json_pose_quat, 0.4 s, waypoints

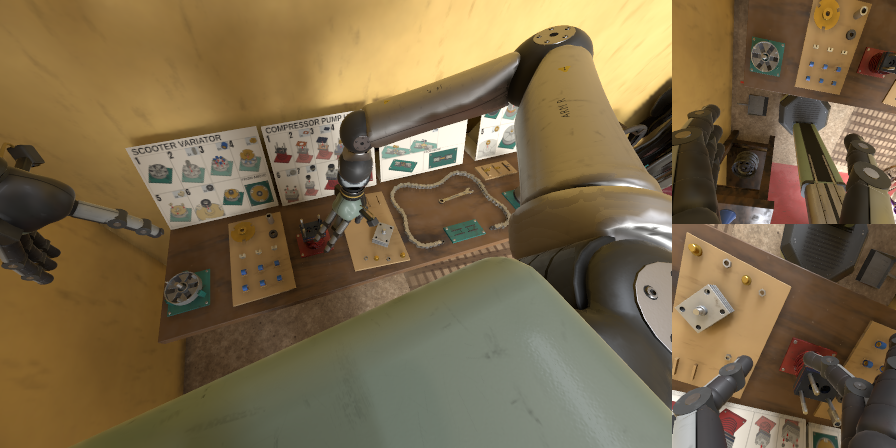R 440 -202 163, -4 4 -100, -33 94 6, 54, tips 0 -43 145, 23 102 129, 0 28 147, -23 100 131. L 415 249 422, 0 0 -100, 0 -100 0, 126, tips 0 76 145, 23 -74 147, 0 -74 147, -23 -74 147. Base. Head -23 57. Camera 119 -27 739, 50 -21 -84, -39 -92 0
{"right": {"position": [0.440, -0.202, 0.163], "rotation": [0.016, 0.166, -0.986, -0.025], "gripper": 0.054, "thumb": [0.000, -0.043, 0.145], "index": [0.023, 0.102, 0.129], "middle": [0.000, 0.028, 0.147], "ring": [-0.023, 0.100, 0.131]}, "left": {"position": [0.415, 0.249, 0.422], "rotation": [0.001, 1.000, 0.000, -0.002], "gripper": 0.126, "thumb": [0.000, 0.076, 0.145], "index": [0.023, -0.074, 0.147], "middle": [0.000, -0.074, 0.147], "ring": [-0.023, -0.074, 0.147]}, "base": [0.000, 0.000, 0.000], "head": [-0.399, 0.992]}

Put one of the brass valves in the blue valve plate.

{"right": {"position": [0.398, -0.249, 0.133], "rotation": [0.018, 0.253, -0.967, -0.031], "gripper": 0.029, "thumb": [0.000, -0.026, 0.145], "index": [0.023, 0.102, 0.130], "middle": [0.000, 0.019, 0.147], "ring": [-0.023, 0.102, 0.129]}, "left": {"position": [0.415, 0.250, 0.421], "rotation": [0.001, 1.000, -0.001, -0.001]}, "base": [0.000, 0.000, -0.001], "head": [-0.383, 0.988]}
